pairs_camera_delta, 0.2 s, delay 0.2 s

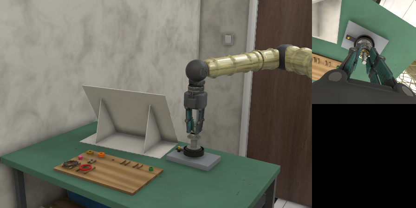R 154 95 1425, -1 96 26, 90 12 -42, 24. Base. Camera 614, 0 -96 -27

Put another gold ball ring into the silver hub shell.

position x=+0 y=+3 z=+1 grip=-4 | base forward=+0 left=+0 turn_left=+0.0
